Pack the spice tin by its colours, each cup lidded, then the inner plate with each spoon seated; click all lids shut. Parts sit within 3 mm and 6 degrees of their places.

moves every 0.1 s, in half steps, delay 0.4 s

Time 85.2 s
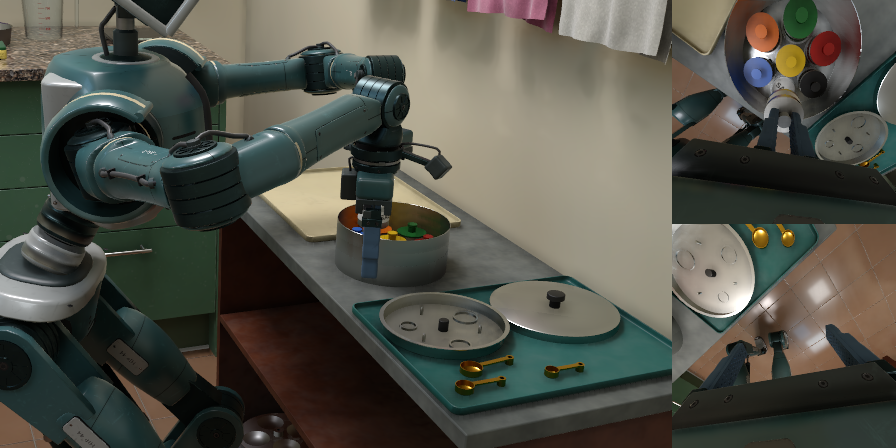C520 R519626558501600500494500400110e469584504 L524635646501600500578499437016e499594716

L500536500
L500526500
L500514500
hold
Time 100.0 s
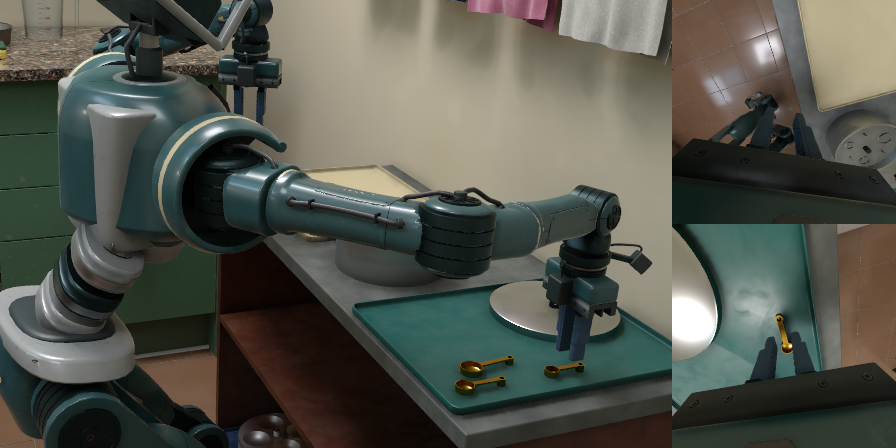C520 R594660562500600500537500407021e540597511 L466620698500600500599500488027e401593723

R500530500
R500516500
hold
hold
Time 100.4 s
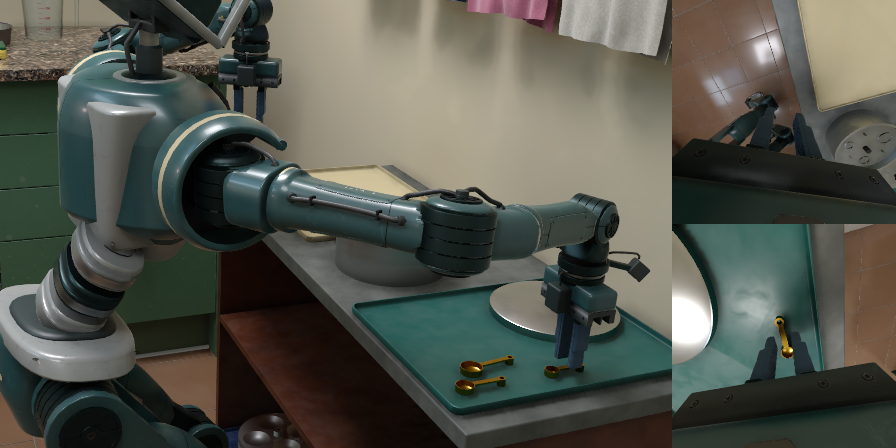C520 R593664562500600500538500408021e540597511 L466620698500600500599500488027e401592723

R500500500500500500479
hold
hold
hold
hold
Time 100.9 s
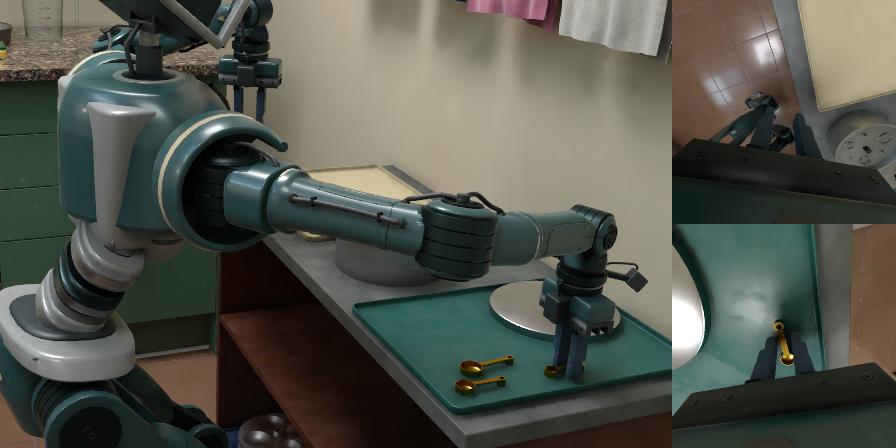C520 R593667562500600500538500408021e540598512 L466620698500600500599500488027e401593723

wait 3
R497470503
R493440510500502500500
R480420526500510500500
R466422544499518502500
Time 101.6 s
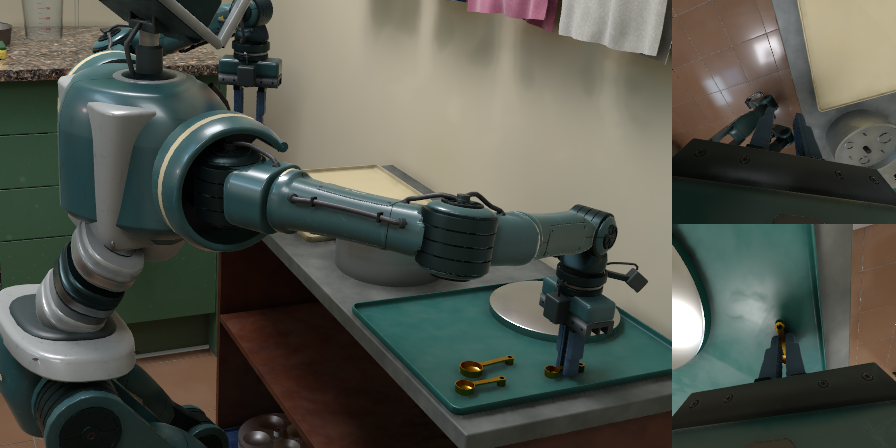C520 R594667562500600500538500408006e540598512 L466620698500600500599500488027e401593723

R452436562500528500500
R442458575500534500500
R436476583500542500500e514480534
R434486587499546502500
